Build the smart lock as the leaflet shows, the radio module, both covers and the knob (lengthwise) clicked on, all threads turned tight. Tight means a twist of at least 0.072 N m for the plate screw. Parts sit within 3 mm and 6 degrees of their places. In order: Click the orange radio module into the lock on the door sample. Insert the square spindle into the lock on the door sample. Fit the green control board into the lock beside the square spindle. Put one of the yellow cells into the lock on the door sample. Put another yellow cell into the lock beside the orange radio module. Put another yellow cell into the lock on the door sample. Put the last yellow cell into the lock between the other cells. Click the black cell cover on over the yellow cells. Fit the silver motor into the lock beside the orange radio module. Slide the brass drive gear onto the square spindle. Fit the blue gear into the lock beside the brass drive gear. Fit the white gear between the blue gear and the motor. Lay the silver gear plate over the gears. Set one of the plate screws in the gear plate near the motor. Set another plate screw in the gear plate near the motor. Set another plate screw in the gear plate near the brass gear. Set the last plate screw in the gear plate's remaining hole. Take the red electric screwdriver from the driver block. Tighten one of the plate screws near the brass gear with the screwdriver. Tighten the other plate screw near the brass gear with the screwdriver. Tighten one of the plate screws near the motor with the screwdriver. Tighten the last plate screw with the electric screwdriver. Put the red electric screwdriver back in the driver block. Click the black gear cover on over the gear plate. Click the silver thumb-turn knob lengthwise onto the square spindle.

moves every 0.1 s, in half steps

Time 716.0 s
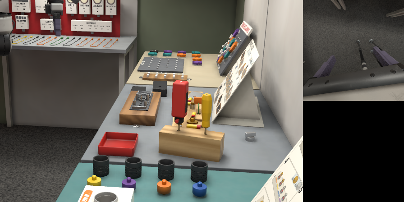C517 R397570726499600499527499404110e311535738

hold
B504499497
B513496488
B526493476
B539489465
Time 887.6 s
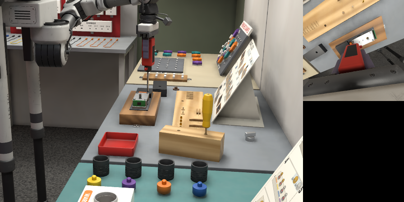C517 R495583674500600500469500405042e420543720

hold
hold
hold
R500512500
hold
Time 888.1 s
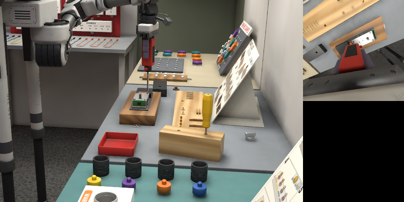C517 R495583674500600500469500405042e420543720

hold
R502512500
hold
hold
R500512500
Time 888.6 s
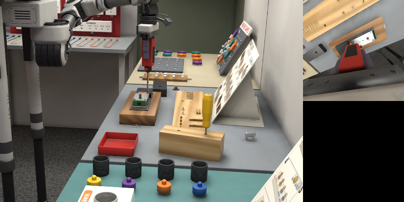C517 R496583674500600500469500405042e420543720

hold
R500512500500502500500
hold
hold
hold
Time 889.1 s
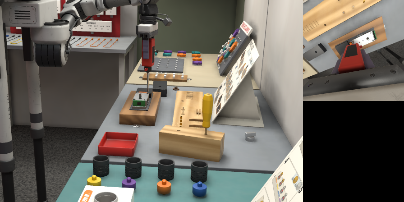C517 R495583675500600500471500404042e420543720

hold
hold
hold
hold
R502506500500494500500
R502498500500486500500
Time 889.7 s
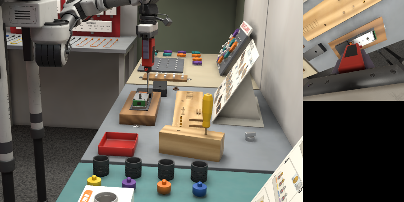C517 R495583675500600500472500404042e420543720

R500482500500486500500e497482493
R501460496e500472490
R504432482500500500500e511460484
R509416463e535464480
R518422430500502500500e569478479
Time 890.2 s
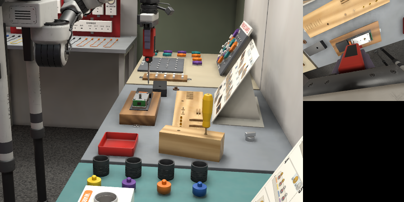C517 R496571671500600500478500403042e423536717

R524442399500502500500e593484474
R530468382500504500500e601482463
R531486376e599480455
R531496374498504500500e591474445
R531498374e588474436
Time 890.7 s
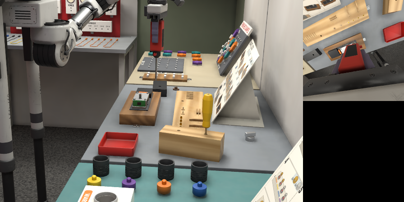C517 R503562644499600501475501403042e448530706

R529500373498504500500e599494432
R532500372e599496424
R532500372500504498500e601508414
R531498374e592508406
R531500374498504500500e577500401
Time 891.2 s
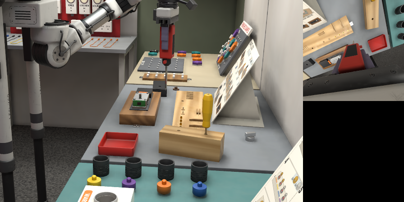C517 R511562611499600501472501404042e474529684

R531504376e561492398
R531518378498504498500e553498398
R529536385e548508404
R524562411e538522430
R518580442500502500500e531532459
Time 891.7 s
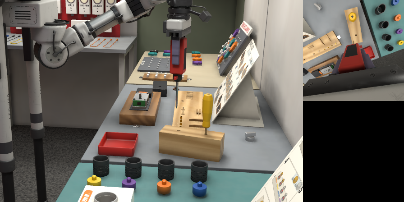C517 R519570577500600501469500405042e488530659

R510572471e519530487
R504550491
R502524500
hold
hold
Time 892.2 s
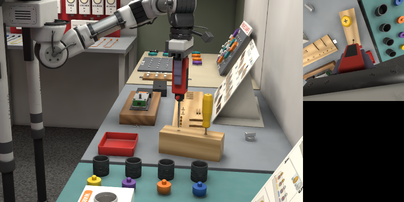C517 R520582573499600501469500405042e491535657

R500498500
R500500500
R500510500
R500522500
R502536500
R502546500
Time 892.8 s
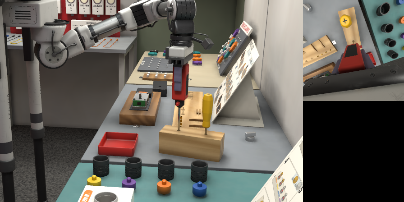C517 R521586573499600501469500405042e492538658

R500556500e507522507
R500558500e505518507
R500546500
R500530500
hold
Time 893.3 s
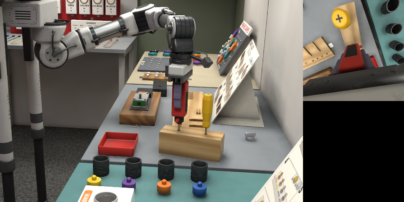C517 R521600573499600501469500405042e494543659

hold
R500498500
hold
R500500500500500500514
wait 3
R500498502
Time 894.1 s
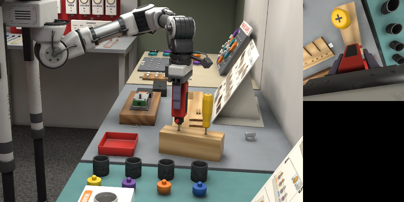C517 R521600573499600501469500405056e494543659

R500484502
R500464500
R500440500
R498422500e487464493
R498424502e487464493
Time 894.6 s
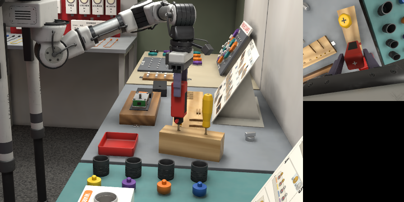C517 R521588573499600500469500405056e492539658

R497434505500502500503e488470500
R494454519500504500500e487480514
R493472533500506500504e484488529
R490482541500506500500
R487486542500508500506
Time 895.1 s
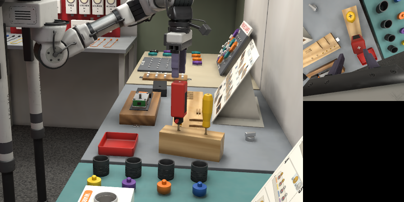C517 R519577578500600500466500406056e488534663

R487490555500510500500
R487496573500514500508
R488506591500516500500e465514581
R487518604500518500505e460522588
R491524608502518500500e456530589
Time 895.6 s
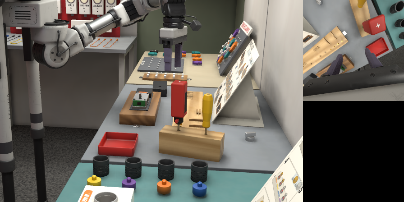C517 R516577597500600500455500411065e481537682

R492528609502520502500e452538584
R492532609502520502500e447540581
R493534609502518500500e444542576
R493534607502518500500e433524570
R495536607502518500503e424510564
